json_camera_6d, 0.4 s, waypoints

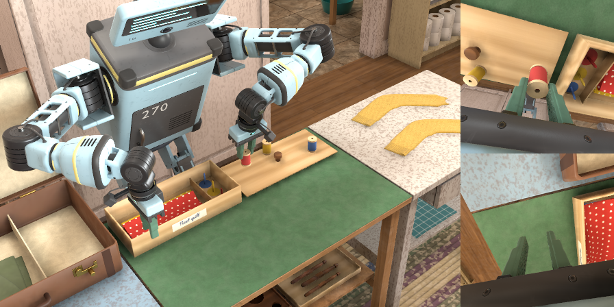R -206 195 1536, 6 80 59, -57 -46 68, 30. L 47 -4 1873, -6 68 73, -82 39 -42, 30. Base. Camera 2047, -5 -80 -60
{"right": {"position": [-0.206, 0.195, 1.536], "rotation": [-0.816, 0.381, -0.434, -0.574, -0.459, 0.678], "gripper": 0.030}, "left": {"position": [0.047, -0.004, 1.873], "rotation": [0.570, 0.627, -0.532, -0.820, 0.385, -0.424], "gripper": 0.030}, "base": [0.000, 0.000, 0.000]}

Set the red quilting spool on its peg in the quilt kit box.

{"right": {"position": [-0.207, 0.196, 1.536], "rotation": [-0.816, 0.381, -0.434, -0.574, -0.460, 0.677], "gripper": 0.030}, "left": {"position": [-0.009, 0.042, 1.821], "rotation": [0.569, 0.623, -0.537, -0.820, 0.384, -0.424], "gripper": 0.000}, "base": [0.000, 0.000, 0.000]}
